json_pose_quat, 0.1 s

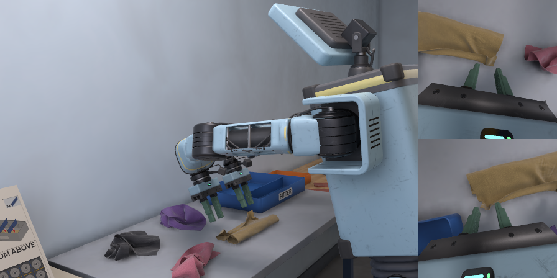R 492 -91 69, -40 0 -92, -1 100 0, 35. L 493 98 70, -40 -1 -92, 1 100 -1, 34. Base. Camera -379 1241 534, 61 -78 -14, -79 -61 -5
{"right": {"position": [0.492, -0.091, 0.069], "rotation": [0.206, 0.004, -0.979, 0.000], "gripper": 0.035}, "left": {"position": [0.493, 0.098, 0.070], "rotation": [0.202, -0.004, -0.979, 0.005], "gripper": 0.034}, "base": [0.000, 0.000, 0.000]}

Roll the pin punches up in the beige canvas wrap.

{"right": {"position": [0.493, -0.089, 0.078], "rotation": [0.189, -0.037, -0.981, 0.006], "gripper": 0.037}, "left": {"position": [0.496, 0.104, 0.081], "rotation": [0.180, 0.008, -0.984, 0.002]}}
